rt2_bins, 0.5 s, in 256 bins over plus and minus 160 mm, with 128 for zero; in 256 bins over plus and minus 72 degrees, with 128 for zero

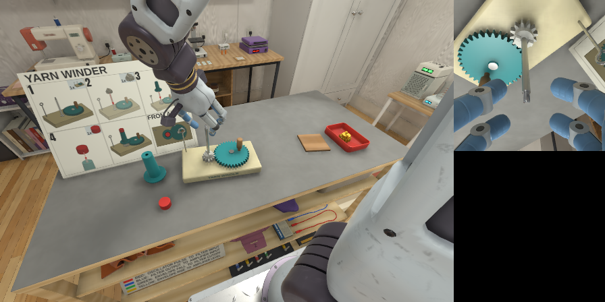R 723 74 163, 30 -31 -90, 77 63 4, 38, tips 19 -27 146, 18 27 146, -18 27 147, -18 -26 147. Camera 318 162 451, 68 -24 -69, -34 -94 0

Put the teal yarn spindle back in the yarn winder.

0 132 174 173 142 141 130 179 128 128 128 128 128 128 128 128 128 128 128 128
